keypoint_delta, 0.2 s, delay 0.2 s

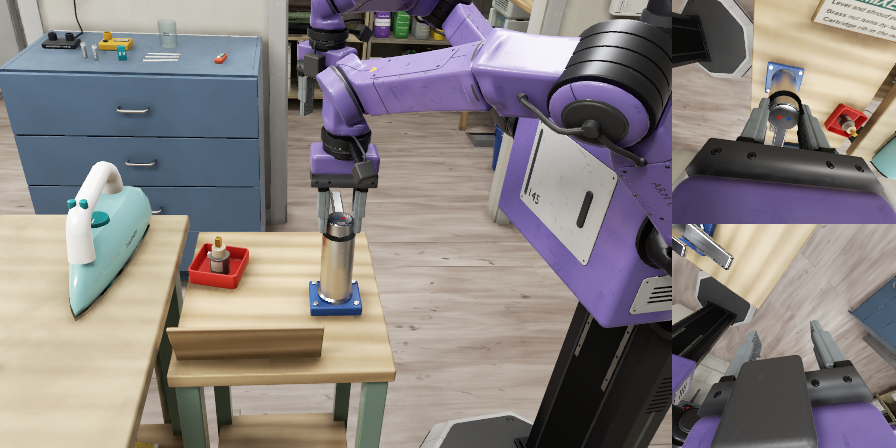R -1 389 976, 0 100 0, -81 0 59, 72. L 30 464 728, -1 100 1, -100 -1 -8, 41. Base. Camera 623, 3 54 84, 100 -5 0

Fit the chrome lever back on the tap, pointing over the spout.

R497501500501500501501500501 L499500501473501496530500501 B500500500
